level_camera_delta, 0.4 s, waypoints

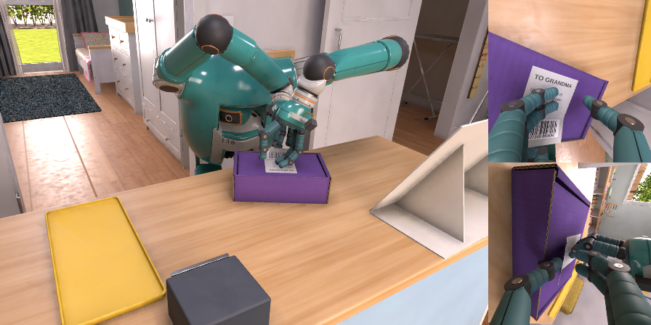R 112 366 903, -4 45 -89, 25 -86 -44, 18, tips 0 -19 145, 12 16 147, -12 16 147. L 83 370 824, -41 90 -16, -85 -44 -30, 36, tips 0 29 145, 12 -25 146, -12 -24 146. Base. Camera 1269, 1 42 91, 100 -3 0

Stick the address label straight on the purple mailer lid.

R499497504500500500498t500503500i500500500m500500500 L500515501501500500520t500500500i500481503m500480503 B500500500
